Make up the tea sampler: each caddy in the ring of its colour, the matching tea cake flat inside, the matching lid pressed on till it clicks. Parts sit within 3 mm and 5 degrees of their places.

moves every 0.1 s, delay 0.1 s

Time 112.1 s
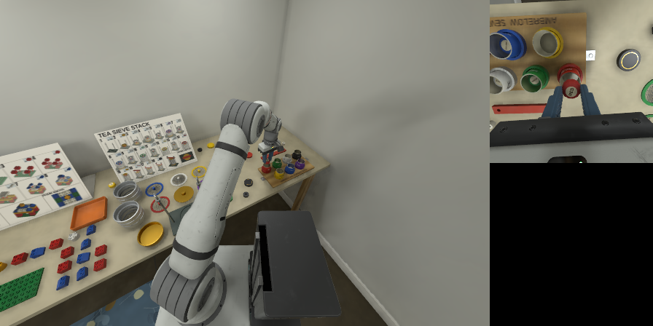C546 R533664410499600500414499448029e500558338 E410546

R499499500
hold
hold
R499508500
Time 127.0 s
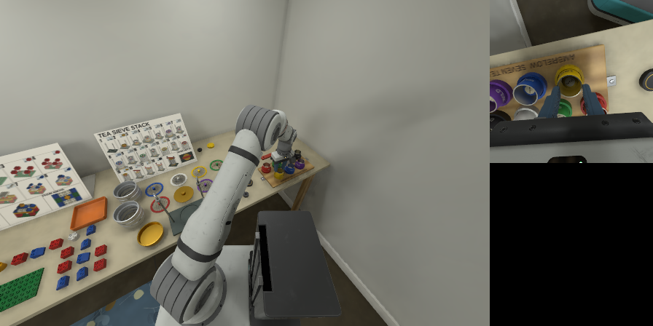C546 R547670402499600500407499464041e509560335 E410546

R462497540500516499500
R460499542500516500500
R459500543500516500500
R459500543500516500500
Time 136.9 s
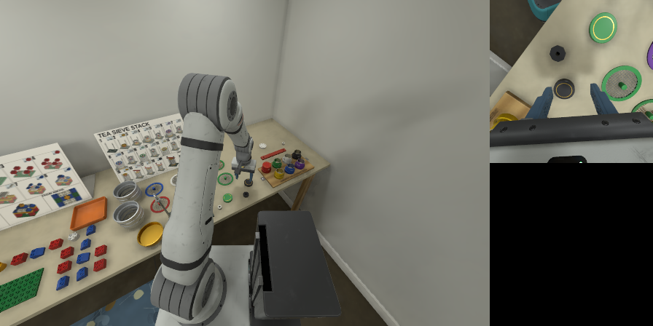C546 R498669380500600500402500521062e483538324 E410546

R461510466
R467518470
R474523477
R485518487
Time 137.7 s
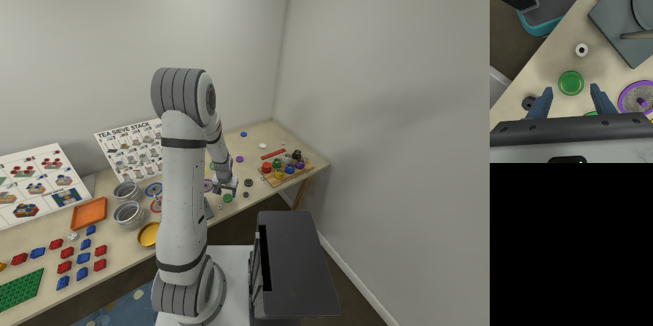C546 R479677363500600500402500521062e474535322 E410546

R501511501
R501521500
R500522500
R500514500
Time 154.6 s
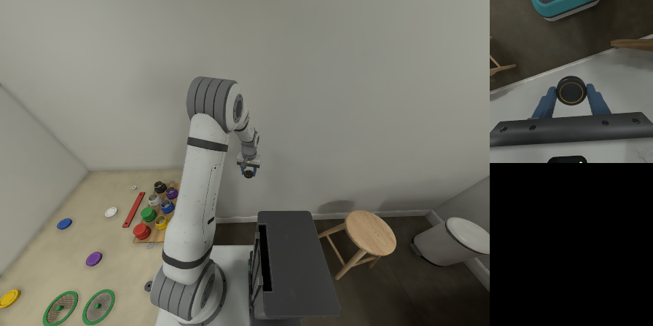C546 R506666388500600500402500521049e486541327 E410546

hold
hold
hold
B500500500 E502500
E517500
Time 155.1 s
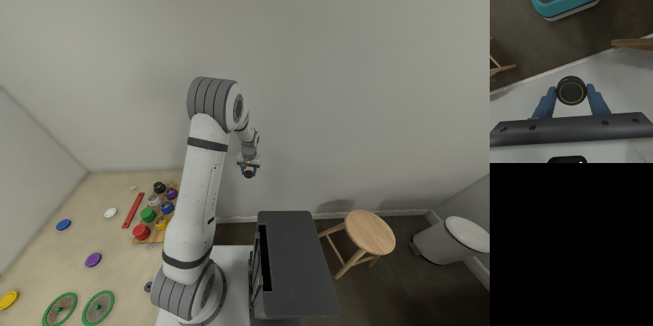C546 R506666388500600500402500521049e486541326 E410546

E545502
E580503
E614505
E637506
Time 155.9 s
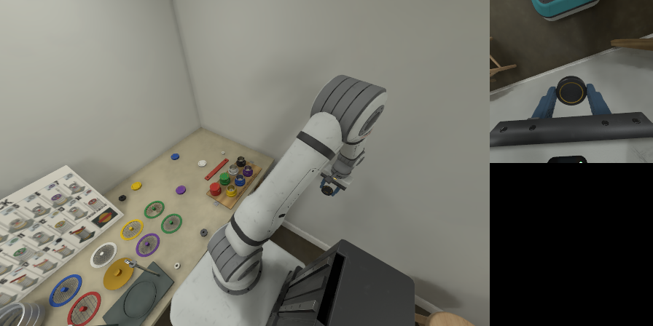C548 R608666347500600500439500579049e554540313 E449548

hold
hold
hold
hold
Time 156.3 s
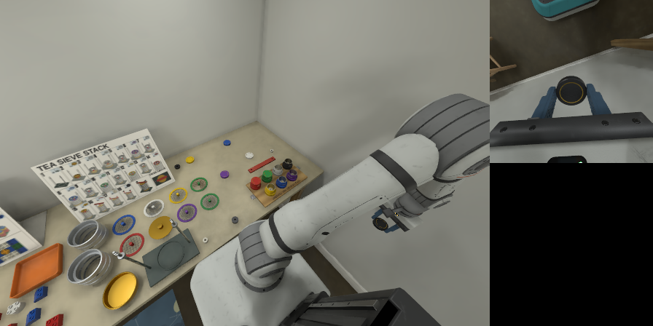C549 R639665310500600500465500594049e577540294 E467548

hold
hold
hold
R491496512
R481492524
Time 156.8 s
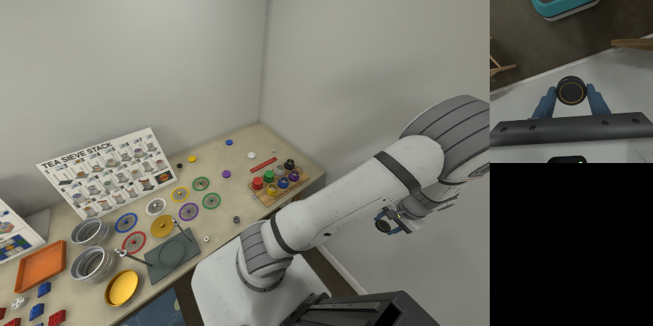C549 R639665309500600500466500594049e577540293 E467548

R471492536
R467495541
R465499544
R465499545
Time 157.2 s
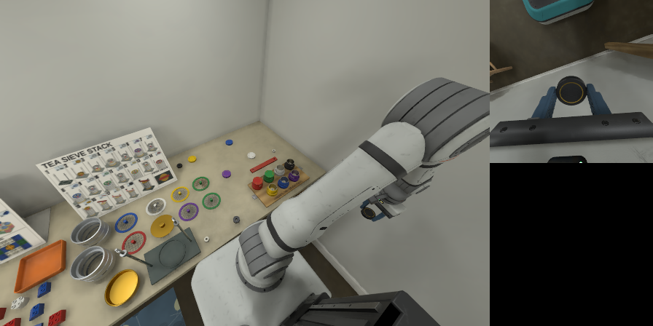C549 R628663324500600500466501594049e571536299 E467548

R465500544
R465499544
R465500544
R465500545
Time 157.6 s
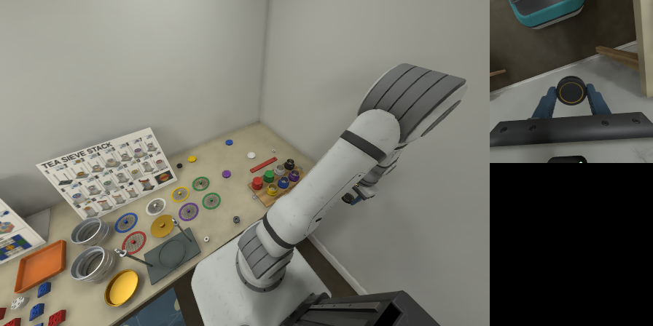C549 R614663341500600500466501594049e563534307 E467548

R465500544
R465500545
R465500544
R465500544
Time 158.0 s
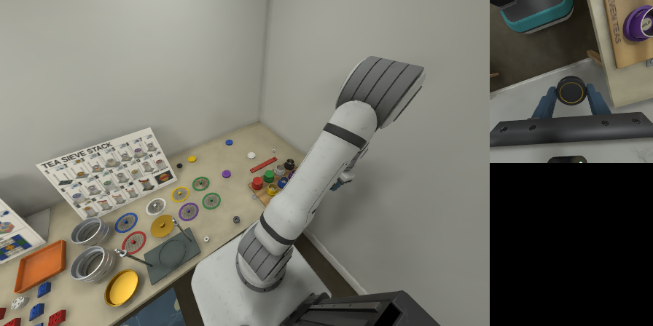C549 R600663359500600500466500594049e557534316 E467548

R465500544
R465500545
R465500545
R465500545
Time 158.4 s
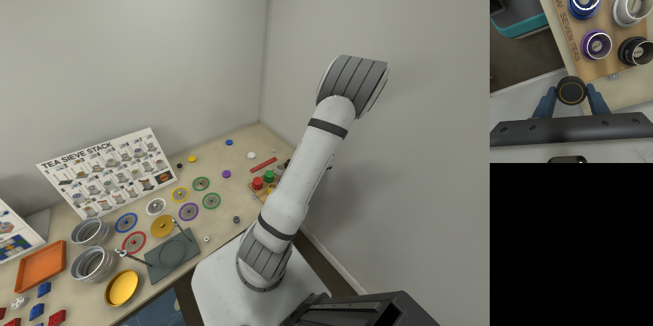C549 R586663377500600500466500594049e550536325 E467548

R465500544
R466500544
R468500541
R472500535
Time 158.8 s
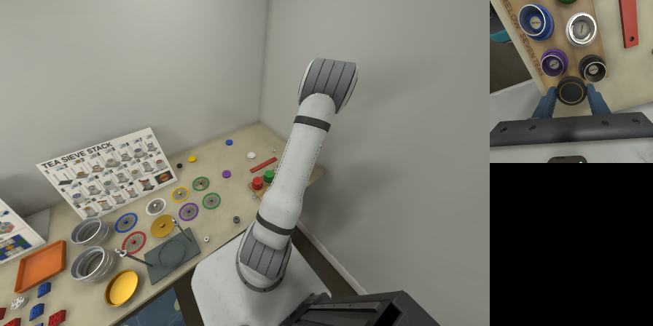C549 R572663395500600500466500594049e543539334 E467548

R482500522
hold
hold
hold
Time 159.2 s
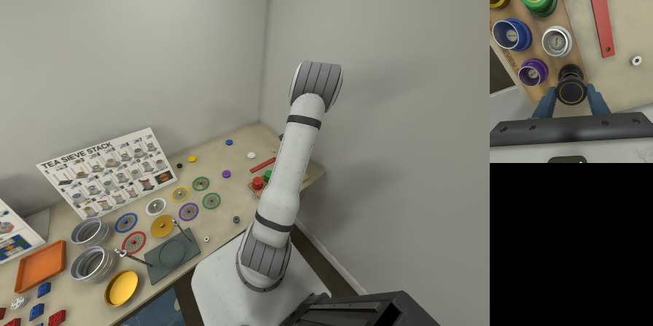C549 R566663402500600500466500594049e540542339 E467548

hold
R500512500
R500523500
R500525499
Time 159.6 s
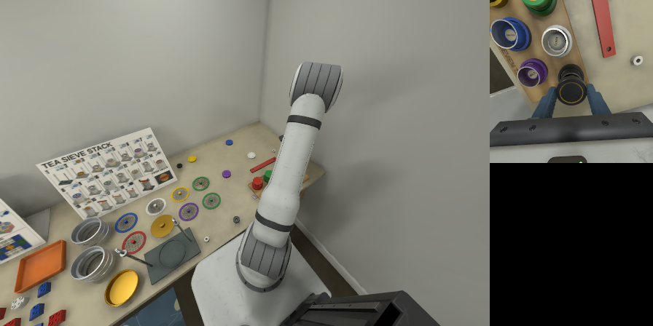C549 R566666402500600500466500594049e540542340 E467548

R500517499
R500512498
R500510499
R500507500
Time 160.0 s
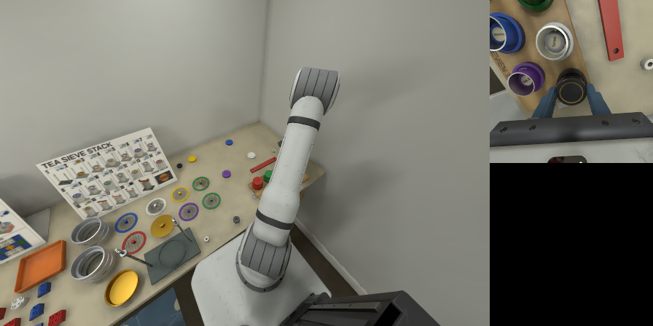C549 R566672402500600500466500594049e542546343 E467548

hold
R500503500
R500500500499500500514
R500500500500500500513
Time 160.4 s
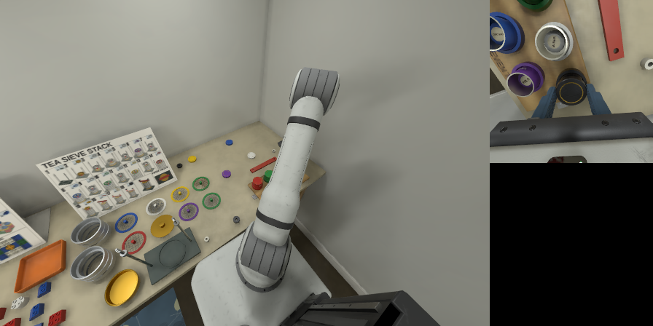C549 R566672402500600500466500594049e542546344 E467548

R500500500500500500500
hold
hold
hold
hold
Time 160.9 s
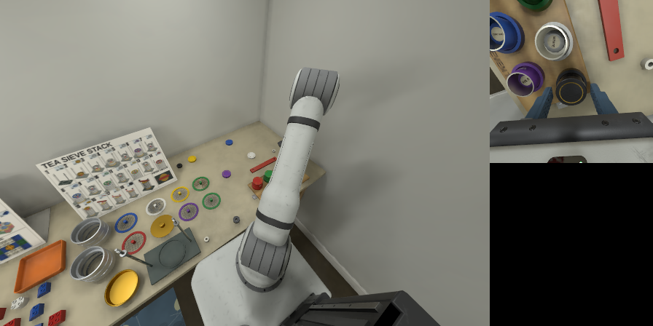C549 R566673402500600500466500594062e542546343 E467548

hold
R500490500
R497482501500499500500
R482484508500496500500
R464494515500493500500
R452500521500491500500
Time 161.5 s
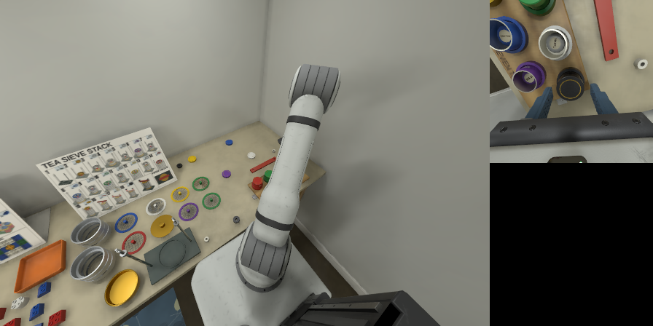C549 R563668403500600500464500593062e539544342 E467548

R450500521500491500500
R451500521500491500500
R451501521500491500500
R451500522500490500500
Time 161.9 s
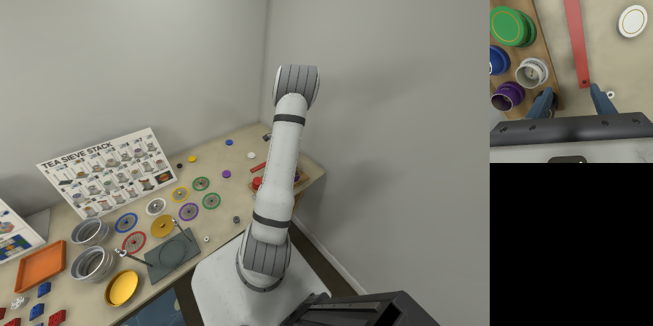C549 R544668411500600500453500588062e529545346 E467548

R451500521500490501500
R452505521500490501500
R454511520500491501500
R460518517500492500500
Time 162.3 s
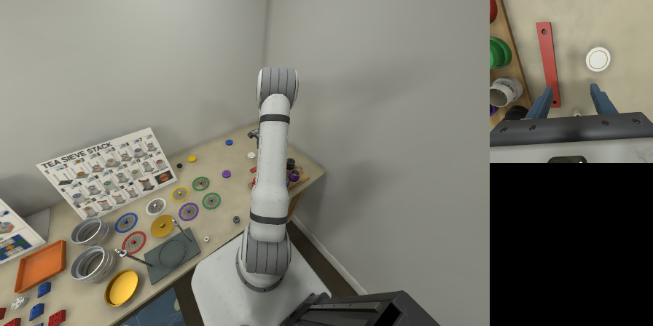C549 R525668420500600500441500581062e519548351 E467548

R469522513501494500500
R483517507501496500500
R494507503
R500500501
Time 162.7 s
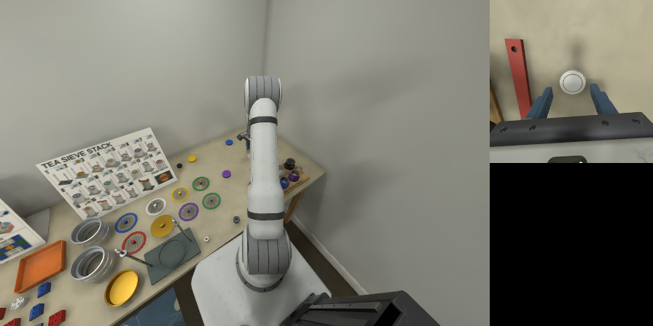C549 R512676425501600500434501575062e513555356 E467548

hold
hold
R500511499
R500520499
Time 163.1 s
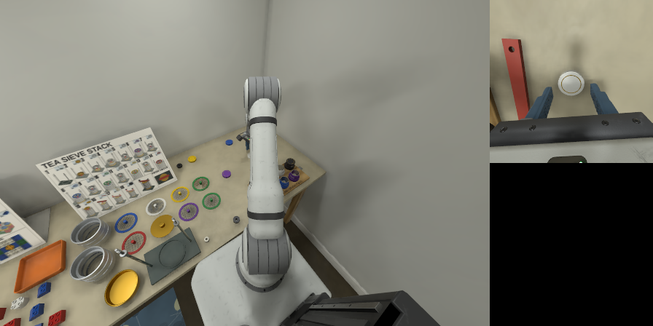C549 R512676426500600500434500575062e513555356 E467548

R500522499
R500513501500500501500
R500506500
hold
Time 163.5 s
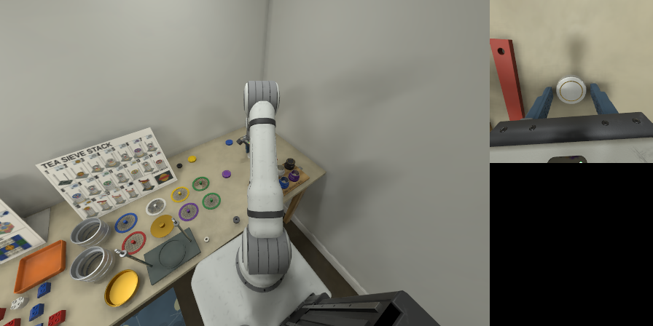C549 R512683425500600500434500575062e513559359 E467548

hold
R500499500500500500476
hold
hold
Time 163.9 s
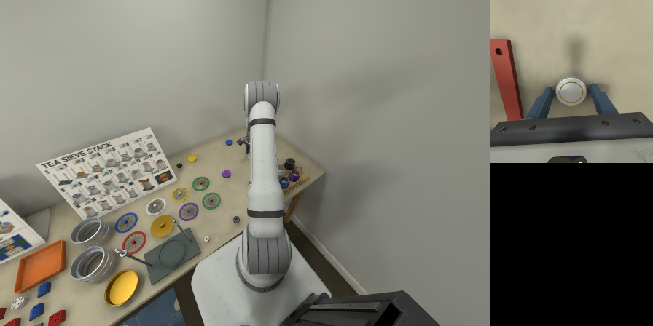C549 R511684426500600500434500575062e513560360 E467548

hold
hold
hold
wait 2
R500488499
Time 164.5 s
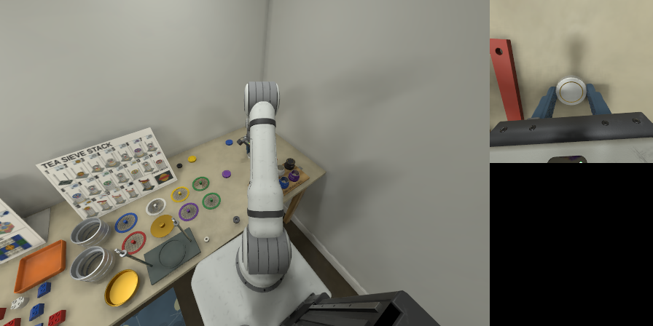C549 R511684426500600500434500575049e513560360 E467548

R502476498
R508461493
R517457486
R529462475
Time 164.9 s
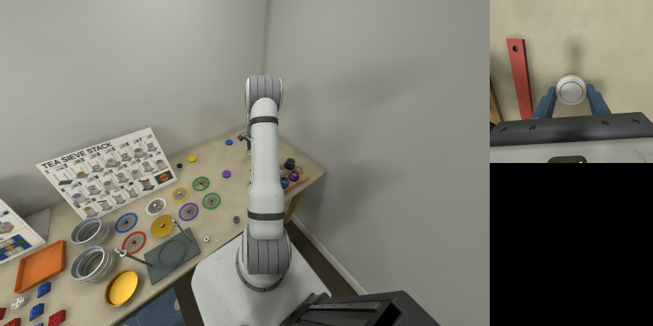C549 R514673424500600500434499575049e514554356 E467548

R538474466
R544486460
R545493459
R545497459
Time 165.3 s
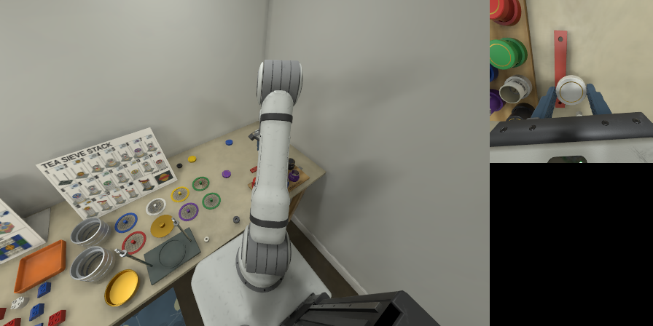C549 R529664410499600500434499575050e520542344 E467548

R545499460
R542500462
R537500466
R523499479
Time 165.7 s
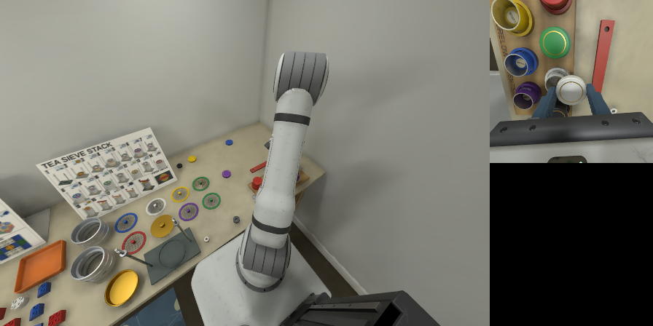C549 R546663395499600500434499575049e529536336 E467548

hold
R501500500
hold
hold
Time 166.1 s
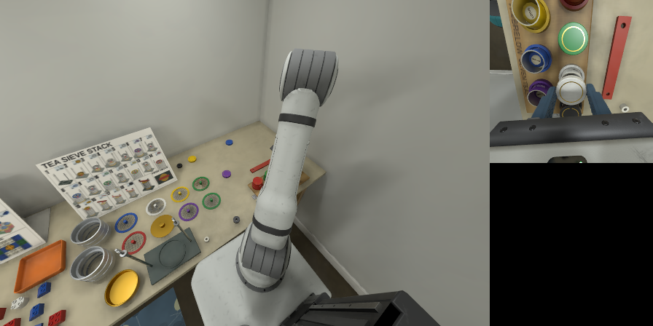C549 R550663391500600500434500575049e532535333 E467548

R500511501
R499522501
R499525501
R500517500
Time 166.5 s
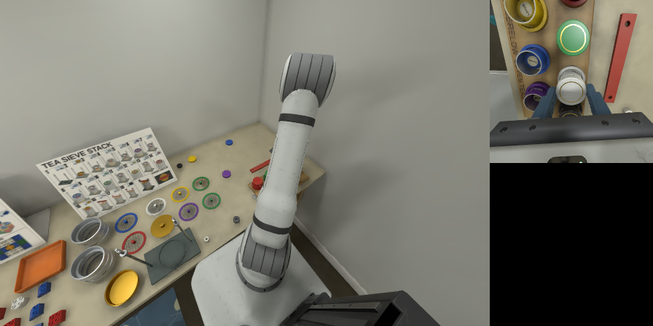C549 R550669391500600500434500575049e533537335 E467548

R500512499
R501510500
R500507500
hold
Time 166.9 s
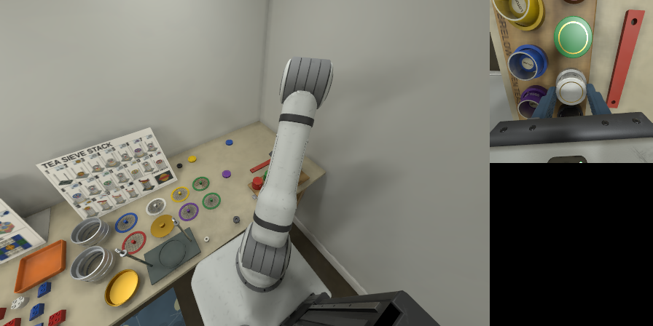C549 R550673392500600500434500575049e534540339 E467548

R500503500
R500501500499500500514
R500500500500500500513
hold
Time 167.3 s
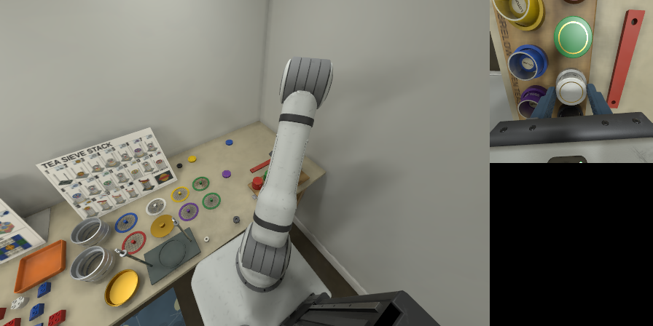C549 R550673391500600500434500575056e534540339 E467548

hold
hold
hold
R500490500
R497482500
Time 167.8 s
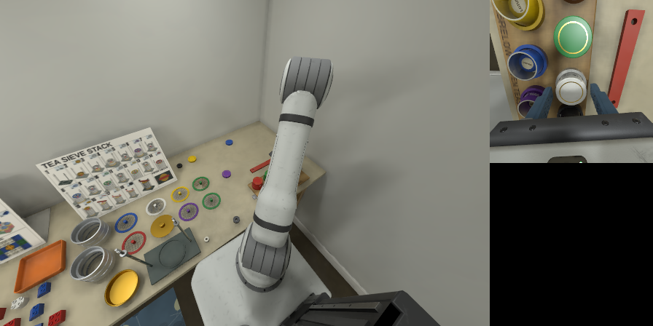C549 R550673391500600500434500575062e534539338 E467548

R479484499500498500500
R458494498499495500500
R444500499499493499500
R442500499500493500500
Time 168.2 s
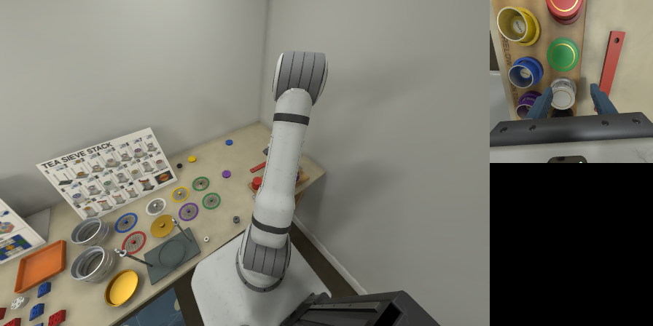C549 R539668391500600500431500572062e529536335 E467548

R443500497500493500500
R444500498500493501500
R443500498500493501500
R443500498500494501500
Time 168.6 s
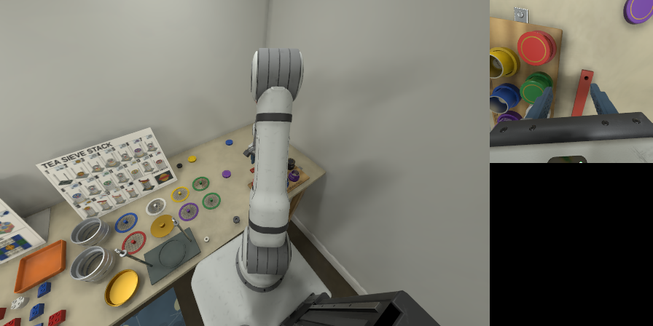C549 R516668390500600500424501565062e517535335 E467548

R443499498500494500500
R443500499500493500500
R444504499500493501500
R446510498500493501500
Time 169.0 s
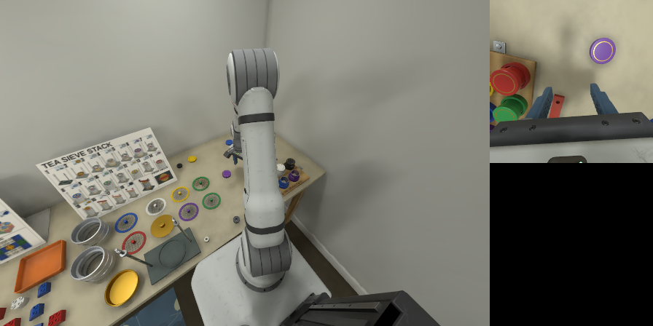C549 R493668390501600500419501558062e505535335 E467548

R453518499500494501500
R463524499500495501500
R479518499
hold
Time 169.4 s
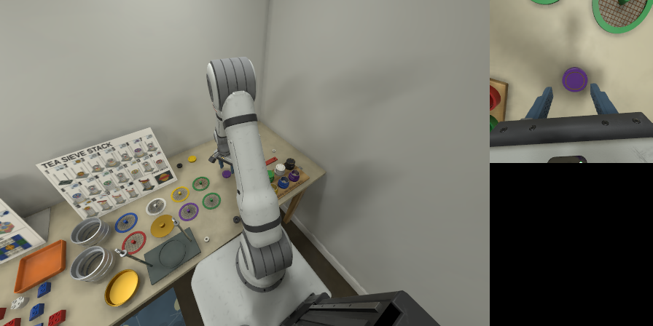C549 R476675389500600500414500551062e494540338 E467548

R500500500
hold
hold
R501511501
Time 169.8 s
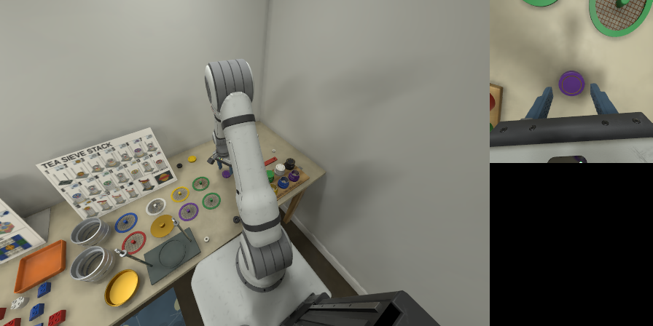C549 R475676389500600500414500551062e493541339 E467548

R501521501
R501523501
R500514501
R500506499
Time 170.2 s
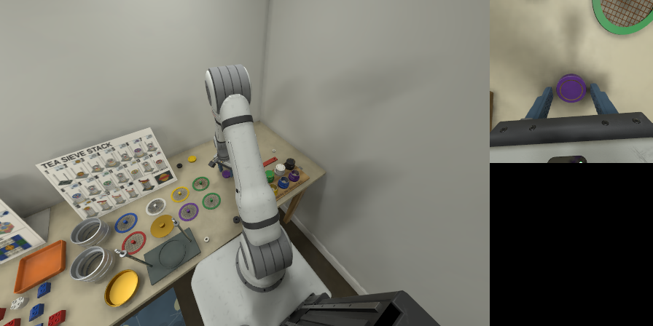C549 R476683389500600499414500551062e492545343 E467548

R500501500
R500500500
R500499500500500499476
hold
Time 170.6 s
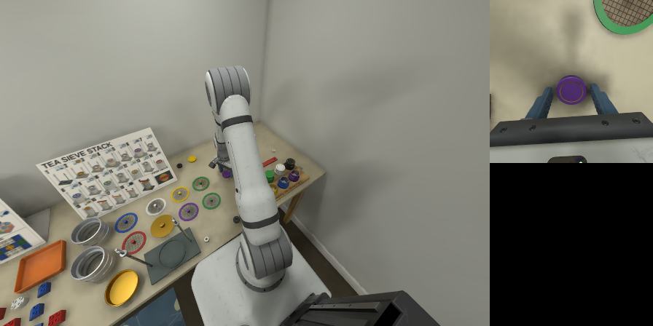C549 R475684390500600500414500551062e491546344 E467548

R500500500
hold
hold
hold
